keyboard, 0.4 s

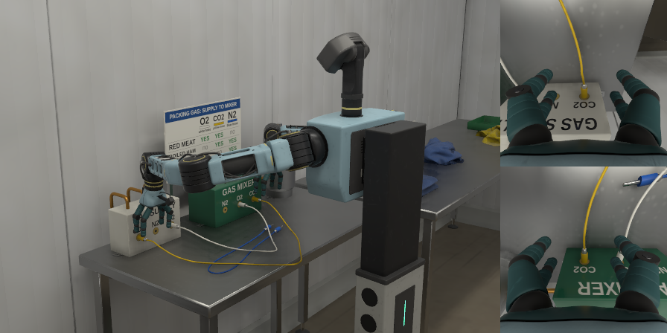R 64 711 2345, -8 99 7, -62 0 -79, 89, tips 18 -54 132, 19 51 133, -19 51 132, -19 -51 132. L -320 713 1931, -7 100 6, -66 0 -75, 89, tips 19 54 132, 19 -51 132, -19 -51 132, -19 51 132. Base. Camera 829, 0 26 97, 100 1 0

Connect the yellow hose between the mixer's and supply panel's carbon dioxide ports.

R> d27 r46 s22 i6 e1 j7 z23 thumb 0 -3 0 index 0 3 0 middle 0 3 0 ring 0 -3 0 L> d28 r47 s22 i6 q2 j7 z23 thumb 0 2 0 index 0 -3 0 middle 0 -3 0 ring 0 3 0
